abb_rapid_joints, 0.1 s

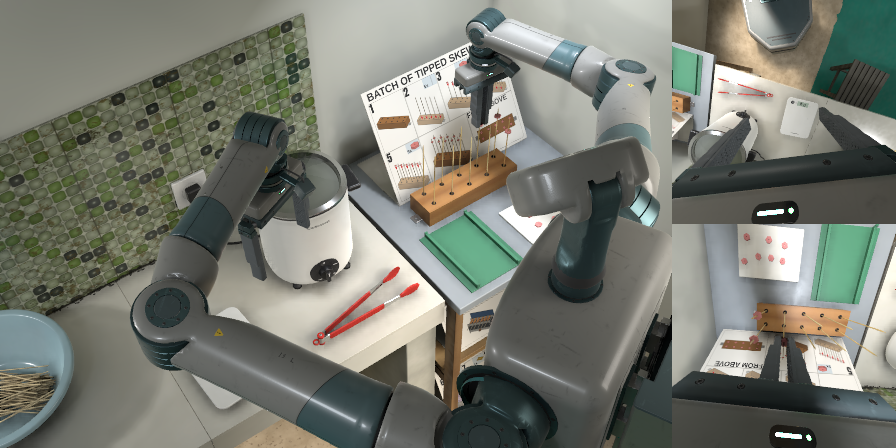R joints 36 73 -33 71 76 -89 20, 507 -731 203, 1 0 -100, 48 88 0, 11. L joints 97 11 -84 92 -83 97 -98, 576 -37 411, 0 0 -100, 0 100 0, 128. Torso joints 814. Base. Camera -92 690 1518, 41 -54 -74, -85 -53 -8
T_ROB_R: MoveAbsJ [36.1,73.3,-32.7,71.3,75.8,-89.4,19.7], vmax, fine, tool0;
T_ROB_R: g_MoveTo 11.3;
T_ROB_L: MoveAbsJ [97.4,11.0,-84.3,91.9,-82.6,96.9,-98.3], vmax, fine, tool0;
T_ROB_L: g_MoveTo 128.0;
Set_torso [813.8];
Set_base [0.0,0.0,0.0];

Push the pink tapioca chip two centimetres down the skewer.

T_ROB_R: MoveAbsJ [35.6,72.9,-33.0,70.8,75.8,-88.9,19.4], vmax, fine, tool0;
T_ROB_L: MoveAbsJ [97.4,10.9,-84.3,91.7,-82.5,96.9,-98.4], vmax, fine, tool0;
